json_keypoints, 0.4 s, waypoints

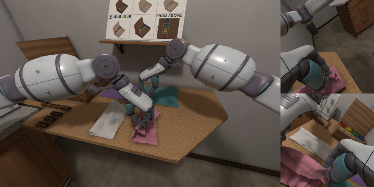R 748 60 1014, 0 0 -100, 6 100 0, 0, tips 22 52 151, 30 69 154, 6 66 153. L 564 72 986, 0 0 -100, 7 100 0, 0, tips 21 -50 152, 30 -68 155, 6 -65 154. Base. Head 10 32. Camera 248 15 1327, 84 14 -52, 17 -99 0
{"right": {"points": [747.4, 59.6, 1134.3, 747.3, 49.6, 1014.3, 748.5, 69.6, 1014.4], "thumb": [22.3, 52.4, 151.3], "index": [30.0, 69.4, 154.5], "middle": [5.7, 65.6, 152.7]}, "left": {"points": [563.4, 72.1, 1105.8, 564.3, 82.3, 985.8, 562.8, 62.4, 985.8], "thumb": [21.0, -50.0, 152.2], "index": [29.7, -68.0, 154.8], "middle": [6.0, -65.4, 153.7]}, "base": [0.0, 0.0, 0.000], "head": [0.170, 0.551]}

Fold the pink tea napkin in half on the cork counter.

{"right": {"points": [748.8, 74.8, 1117.0, 748.8, 64.9, 997.0, 750.0, 84.8, 997.0], "thumb": [23.0, 60.5, 148.3], "index": [29.3, 61.0, 151.3], "middle": [5.8, 64.8, 152.4]}, "left": {"points": [563.9, 86.9, 1089.6, 564.7, 97.2, 969.7, 563.3, 77.3, 969.6], "thumb": [23.1, -60.7, 148.9], "index": [29.2, -57.0, 150.7], "middle": [6.3, -63.1, 151.8]}, "head": [0.168, 0.550]}
